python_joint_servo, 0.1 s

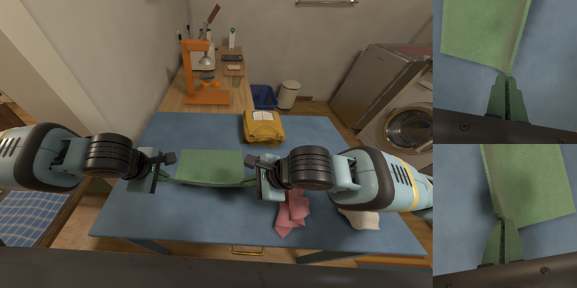R joints 87 45 -74 134 57 -74 -8, 407 -81 910, 29 41 -86, 95 -1 32, 3. L joints 107 56 -92 137 63 -75 -8, 408 179 913, 31 -17 -93, -95 0 -32, 2. Torso joints 425. Base. Head 3 48. Camera 183 4 1332, 67 3 -74, 5 -100 0
right.servo_j([1.515, 0.782, -1.298, 2.330, 1.002, -1.284, -0.138])
right.gripper.move(0.003)
left.servo_j([1.859, 0.983, -1.611, 2.391, 1.103, -1.304, -0.140])
left.gripper.move(0.002)
torso.move(0.425)
base.move(0.000, 0.000, 0.000)
head.move(0.052, 0.838)

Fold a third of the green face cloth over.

right.servo_j([1.477, 0.787, -1.319, 2.349, 0.988, -1.281, -0.116])
right.gripper.move(0.000)
left.servo_j([1.820, 0.990, -1.629, 2.412, 1.090, -1.298, -0.122])
left.gripper.move(0.000)
